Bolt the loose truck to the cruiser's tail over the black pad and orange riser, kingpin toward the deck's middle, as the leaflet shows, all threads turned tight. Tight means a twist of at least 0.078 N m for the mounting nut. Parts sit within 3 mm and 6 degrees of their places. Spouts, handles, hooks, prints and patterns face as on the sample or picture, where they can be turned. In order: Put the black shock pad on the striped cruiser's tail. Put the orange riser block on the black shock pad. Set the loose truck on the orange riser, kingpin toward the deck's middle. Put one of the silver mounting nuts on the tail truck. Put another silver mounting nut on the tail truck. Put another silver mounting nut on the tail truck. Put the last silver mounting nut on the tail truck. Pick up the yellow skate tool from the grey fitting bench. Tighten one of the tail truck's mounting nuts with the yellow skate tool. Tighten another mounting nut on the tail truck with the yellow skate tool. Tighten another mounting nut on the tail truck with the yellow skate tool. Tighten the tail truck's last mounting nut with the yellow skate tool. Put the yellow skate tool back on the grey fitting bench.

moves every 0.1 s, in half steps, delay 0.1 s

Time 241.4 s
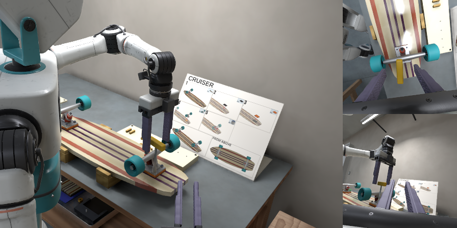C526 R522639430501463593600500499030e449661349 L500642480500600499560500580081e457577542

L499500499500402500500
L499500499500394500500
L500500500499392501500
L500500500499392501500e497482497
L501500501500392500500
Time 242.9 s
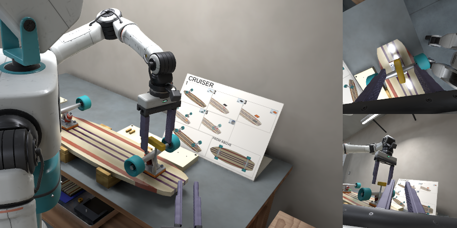C526 R522639430501463593600500499030e449661349 L500642480500600500427500431081e455564539

L500500500499392499500
L499498499500392500500
L500500500500392500500
L500500500500392500500e492472485
L500500500500392500500
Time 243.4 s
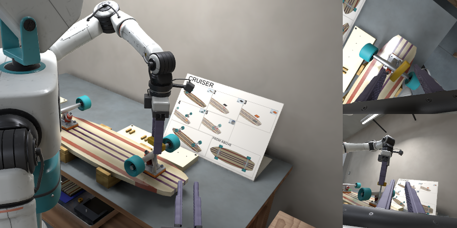C526 R522639430501463593600500499030e449661349 L500642480500600500521500402081e453558536

L500498500500392500500
L500500500499392501500
L500500500499392501500e490470477
L500500500500392500500
L500498500500396500460
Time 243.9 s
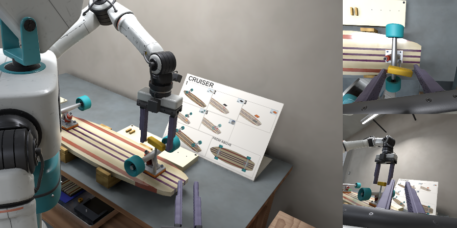C526 R522639430501463593600500499030e449661349 L500642480500600499594500466081e451550531

L500500500500410500460
L501500501500428500460
L500500500500460500460
L500500500500492500460
L499500499500528500472
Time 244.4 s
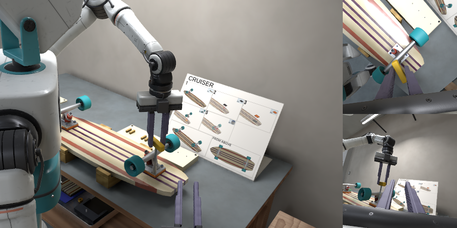C526 R522639430501463593600500499030e449661349 L500642480500600500596500528019e449544526

L500502500500558500500
L500502500500582500500
L500502500500600500500
L500502500500608500500
L500502500500608500500
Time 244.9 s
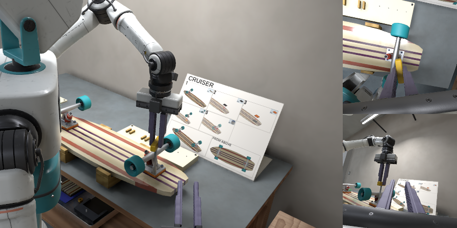C526 R522639430501463593600500499030e449661349 L500642480500600500592500461017e451549531

L500502500500608500500
L500502500500608500500e506524516
L500502500500608500500
L500502500500608500500
L500502500500608500500
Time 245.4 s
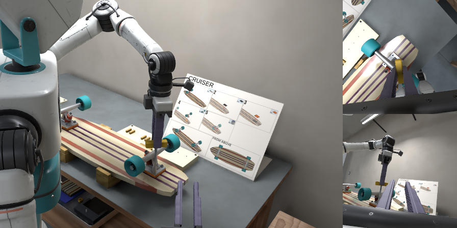C526 R522639430501463593600500499030e449661349 L500642479500600500516500401017e453556535

L500502500500608500500
L500502500500608500500e505522512
L500502500500608500500
L500502500500608500500
L500502500500608500500
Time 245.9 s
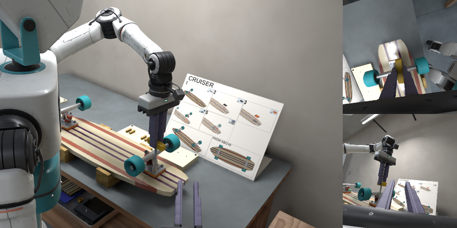C526 R522639430501463593600500499030e449661349 L500642479500600500424500435017e455563539

L500502500500608500500e504518507
L500502500500608500500
L500502500500608500500
L500502500500608500500
L500502500500608500500e503514503
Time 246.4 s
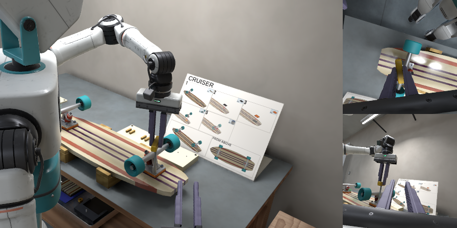C526 R522639430501463593600500499030e449661349 L500642480500600500405500530017e456569540

L500502500500608500500
L500502500500608500500
L500502500500608500500
L500502500500608500500
L500502500500608500500e503510500
